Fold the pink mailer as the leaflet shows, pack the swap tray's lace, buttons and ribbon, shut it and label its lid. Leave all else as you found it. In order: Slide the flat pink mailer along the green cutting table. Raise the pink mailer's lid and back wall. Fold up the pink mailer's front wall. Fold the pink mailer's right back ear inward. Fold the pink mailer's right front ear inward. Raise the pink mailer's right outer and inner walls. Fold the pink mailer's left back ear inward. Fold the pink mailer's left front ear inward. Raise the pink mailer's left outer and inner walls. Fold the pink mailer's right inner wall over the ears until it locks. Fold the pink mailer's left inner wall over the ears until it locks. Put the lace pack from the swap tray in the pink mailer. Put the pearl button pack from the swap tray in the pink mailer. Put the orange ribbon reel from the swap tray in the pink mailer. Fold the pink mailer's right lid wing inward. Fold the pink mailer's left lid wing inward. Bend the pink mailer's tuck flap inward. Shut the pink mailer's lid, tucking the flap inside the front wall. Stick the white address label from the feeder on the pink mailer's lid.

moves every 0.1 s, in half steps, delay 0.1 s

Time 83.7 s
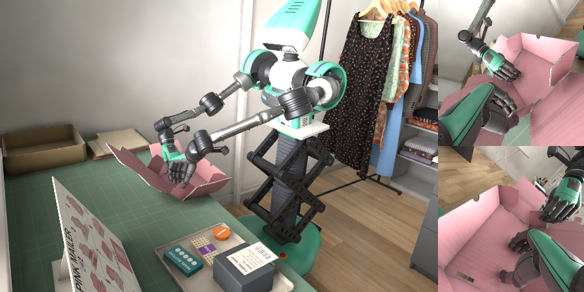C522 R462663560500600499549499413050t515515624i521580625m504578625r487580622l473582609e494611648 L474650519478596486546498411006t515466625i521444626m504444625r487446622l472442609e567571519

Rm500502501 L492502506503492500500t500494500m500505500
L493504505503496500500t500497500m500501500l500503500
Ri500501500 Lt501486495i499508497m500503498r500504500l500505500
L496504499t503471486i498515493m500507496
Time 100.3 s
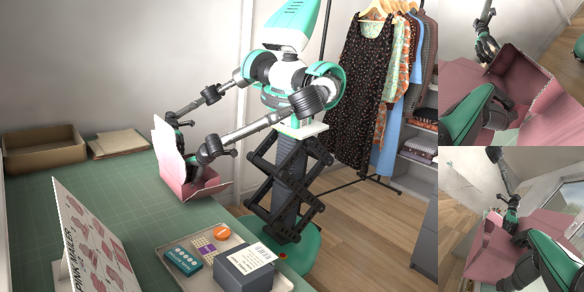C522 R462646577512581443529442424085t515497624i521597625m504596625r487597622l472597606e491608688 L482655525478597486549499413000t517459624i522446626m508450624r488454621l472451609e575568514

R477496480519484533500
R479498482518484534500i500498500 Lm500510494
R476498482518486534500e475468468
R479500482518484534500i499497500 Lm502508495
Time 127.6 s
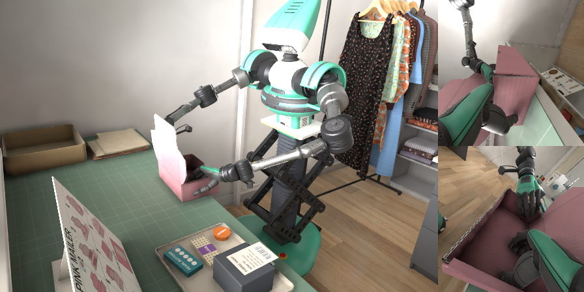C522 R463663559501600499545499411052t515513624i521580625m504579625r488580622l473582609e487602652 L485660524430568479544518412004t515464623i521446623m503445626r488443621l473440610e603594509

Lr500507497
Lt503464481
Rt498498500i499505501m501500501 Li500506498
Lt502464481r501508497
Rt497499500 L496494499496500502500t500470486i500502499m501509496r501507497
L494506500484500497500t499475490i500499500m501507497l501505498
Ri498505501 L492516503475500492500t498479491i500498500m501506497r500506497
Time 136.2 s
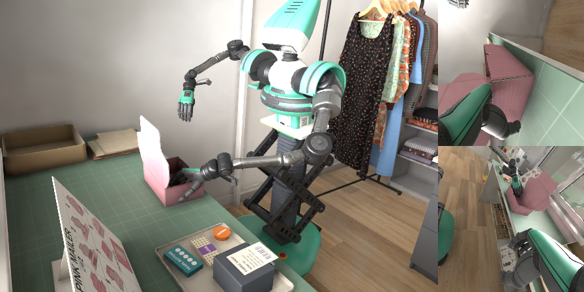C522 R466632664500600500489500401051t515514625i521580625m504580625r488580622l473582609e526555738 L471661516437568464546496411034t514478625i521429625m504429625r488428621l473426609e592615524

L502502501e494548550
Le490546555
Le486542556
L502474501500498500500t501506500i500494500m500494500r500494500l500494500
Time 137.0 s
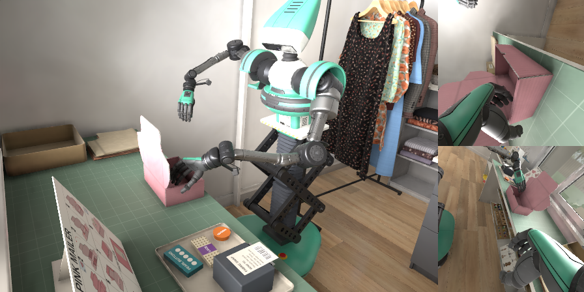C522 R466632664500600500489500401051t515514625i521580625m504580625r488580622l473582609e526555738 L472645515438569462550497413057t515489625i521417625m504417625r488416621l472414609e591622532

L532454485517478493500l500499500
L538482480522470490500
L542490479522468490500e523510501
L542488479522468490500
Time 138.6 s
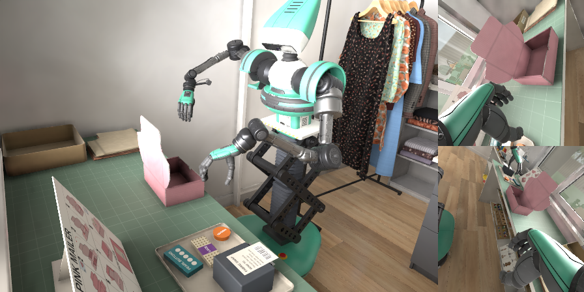C522 R466632664500600500489500401051t515514625i521580625m504580625r488580622l473582609e526555738 L507633499488598482598509485059t515490625i521416625m504416625r488415621l472413609e604624530

L544490474522468490500
L544492474523468488500
L542490476523468488500
L533492481516476490500
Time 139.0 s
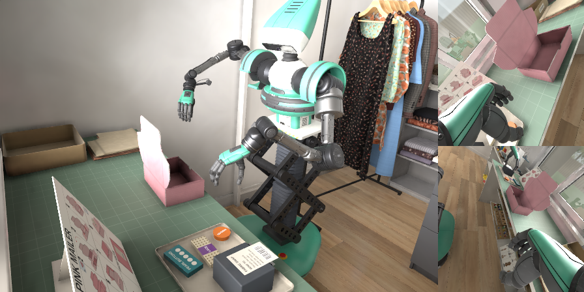C522 R466632664500600500489500401051t515514625i521580625m504580625r488580622l473582609e526555738 L516632494498600497600502508059t515490625i521416625m504416625r488415621l472413609e606623529

L518496492507488495500
hold
L500500500500500500500
hold
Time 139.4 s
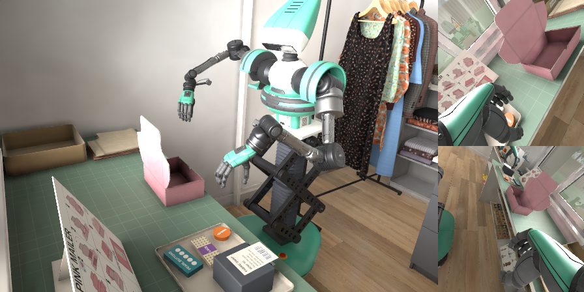C522 R466632664500600500489500401051t515514625i521580625m504580625r488580622l473582609e526555738 L518631493500600500599500514059t515490625i521416625m504416625r488415621l472413609e606623529

hold
L497498500499502502500
L492496503499506504500
L482494508498510509500e501500498
L473490513495514515500e503498497
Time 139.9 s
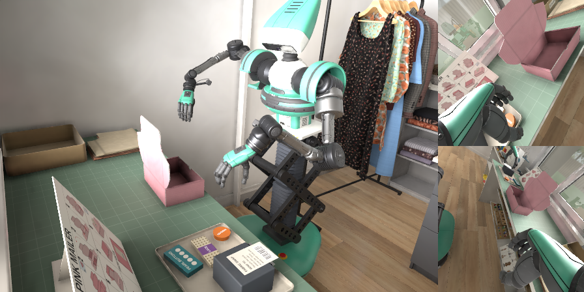C522 R466632664500600500489500401051t515514625i521580625m504580625r488580622l473582609e526555738 L518631493499600499599501512059t515490625i521416625m504416625r488415621l472413609e606623529

L464486517493520520500e507496495
L457482519492524525500e507496495
L451480523491526532500e508496494
L445474527490526536500e510496495
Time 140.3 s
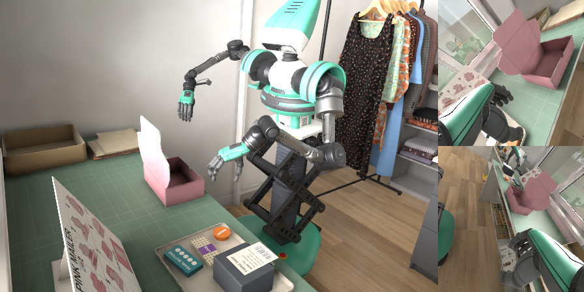C522 R466632664500600500489500401051t515514625i521580625m504580625r488580622l473582609e526555738 L509628496484599496599516497059t515490625i521416625m504416625r488415621l472413609e607622527

L443466530489526540500e511494494
L443458532489526546500e511492494
L443454532491524550500e512492492
L445450527491518553500e514492491
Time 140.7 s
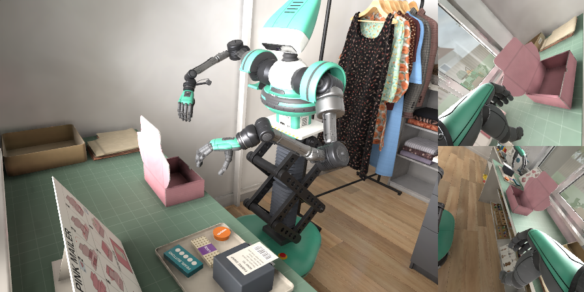C522 R466632664500600500489500401051t515514625i521580625m504580625r488580622l473582609e526555738 L496621503456589494588542477059t515490625i521416625m504416625r488415621l472413609e609621526

L449446519491510556500e514492491
L457444510491502556500e516492490
L463444497494492553500e516490490
L473450479496482550500e516488490
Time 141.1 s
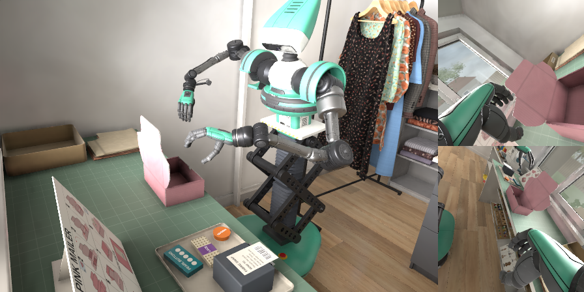C522 R466632664500600500489500401051t515514625i521580625m504580625r488580622l473582609e526555738 L486609506426567492566569469059t515490625i521416625m504416625r488415621l472413609e612618523

L482460460499472547500e516488490
L493478441500462540500e518488492
L504498422502450528500
L518518407504442517500e515488492
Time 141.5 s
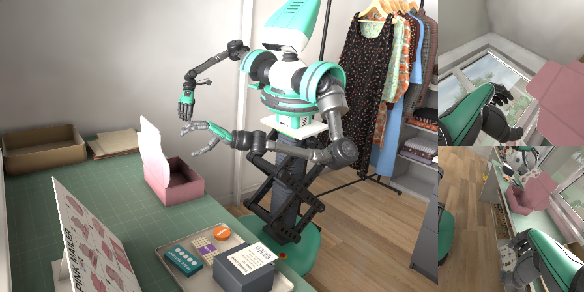C522 R466632664500600500489500401051t515514625i521580625m504580625r488580622l473582609e526555738 L482602496413543475548585480059t515490625i521416625m504416625r488415621l472413609e615615521

L532540396505436504500e515490492
L550566390506432490500e515488492
L566584390510428477500e515484489
L578588398513430466500e510482488
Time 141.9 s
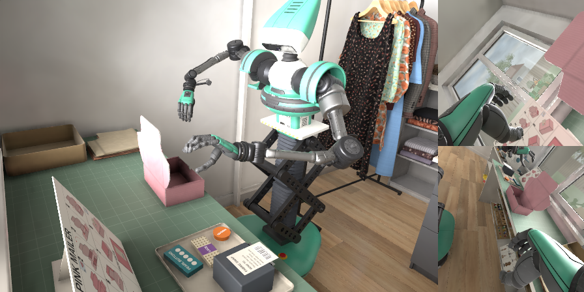C522 R466632664500600500489500401051t515514625i521580625m504580625r488580622l473582609e526555738 L490611474432545442552585506059t515490625i521416625m504416625r488415621l472413609e619613520

L575576417517438462500e502484489
L562552440523454462500e495484488
L544534464526468464500e489484488
L535520480527478465500e486480485
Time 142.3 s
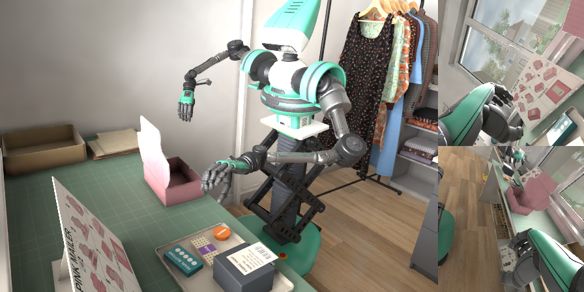C522 R466632664500600500489500401051t515514625i521580625m504580625r488580622l473582609e526555738 L505626458471566430563568538059t515490625i521416625m504416625r488415621l472413609e618610517

L529516494527486465500e486478485
L527514502527492463500
L526514510526496464500
L527512515526500467500
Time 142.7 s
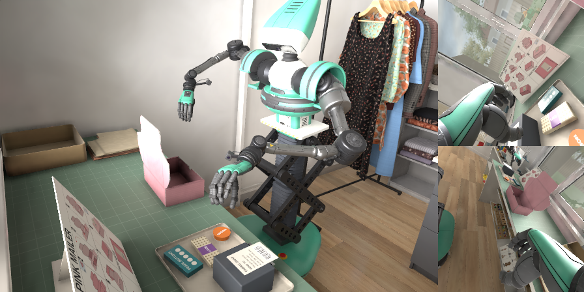C522 R466632664500600500489500401051t515514625i521580625m504580625r488580622l473582609e526555738 L512630458496581442573542554059t515490625i521416625m504416625r488415621l472413609e616606514

L527510521525502468500
L526506522523504470500e493476486
L523504522521506473500e495476488
L520502520517506478500e495480490
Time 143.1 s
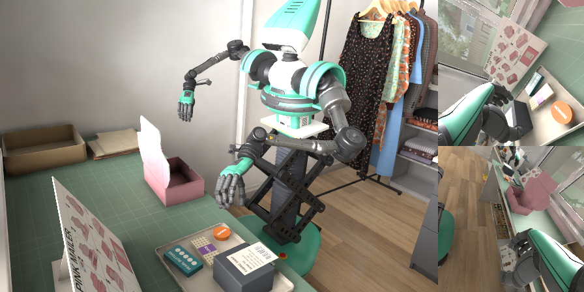C522 R466632664500600500489500401051t515514625i521580625m504580625r488580622l473582609e526555738 L517633462511588454579520558059t515490625i521416625m504416625r488415621l472413609e615603513

L515502519516506482500e497486495
L511500515512506486500
L508500509508504491500
L503500505504502495500
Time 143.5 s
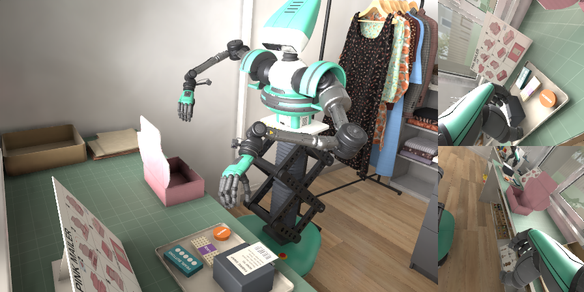C522 R466632664500600500489500401051t515514625i521580625m504580625r488580622l473582609e526555738 L521633466522590464584502555059t515490625i521416625m504416625r488415621l472413609e614599511

hold
hold
hold
B501500500
B507500500
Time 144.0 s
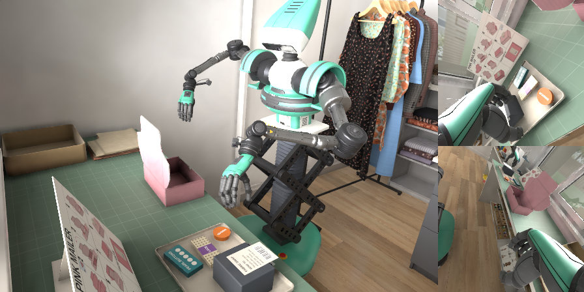C522 R466632664500600500489500401051t515514625i521580625m504580625r488580622l473582609e526555738 L522633466523591464584500555059t515490625i521416625m504416625r488415621l472413609e614599511

B516499499
R497500497 L498502499 B525499498
B532499498
B537499498
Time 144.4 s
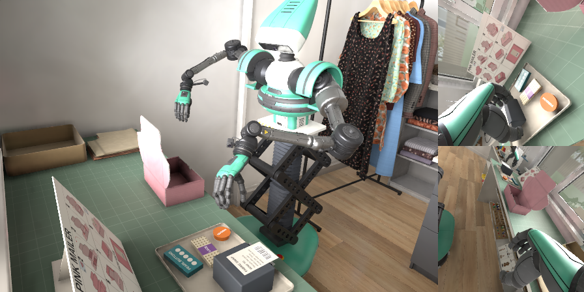C522 R459632660500600500488500401051t515514625i521580625m504580625r488580622l473582609e519555734 L514633462523591464584500554059t515490625i521416625m504416625r488415621l472413609e606599506

B539499498
B537499498
B533499498
B526499498
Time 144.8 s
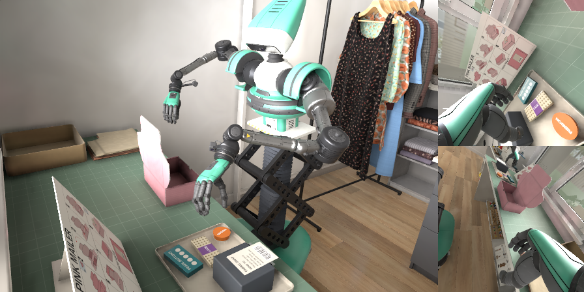C522 R446632653500600500488500401051t515514625i521580625m504580625r488580622l473582609e507555727 L500634455523591464584500554059t515490625i521416625m504416625r488415621l472413609e593599499

B518499499
hold
hold
hold
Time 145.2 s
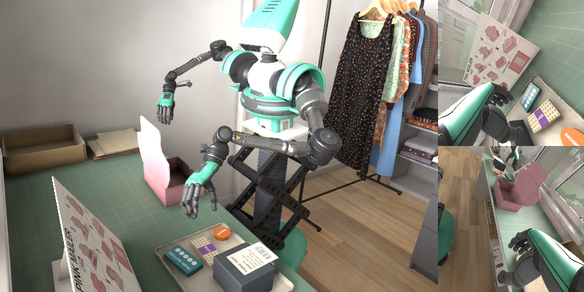C522 R442632651500600500488500401051t515514625i521580625m504580625r488580622l473582609e503555725 L496633453523591464584500554059t515490625i521416625m504416625r488415621l472413609e589599496

hold
hold
hold
hold
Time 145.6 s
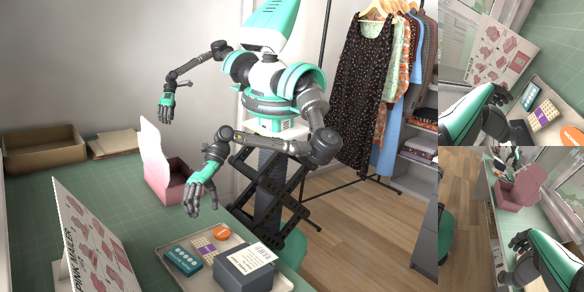C522 R443632651500600500488500401051t515514625i521580625m504580625r488580622l473582609e504555725 L496633453523591464584500554059t515490625i521416625m504416625r488415621l472413609e589599496

hold
L506526500t500503500i500497500m500498500r500498500l501500501
L507550498
L505546497m500498500l500498500
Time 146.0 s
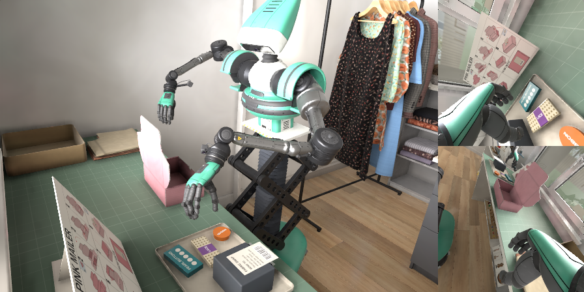C522 R443632651500600500487500401051t515514625i521580625m504580625r488580622l473582609e504555725 L497638453523591464584500554063t515492625i521414625m504414625r488414621l473412610e590600497

L503518497
hold
L502500501
hold
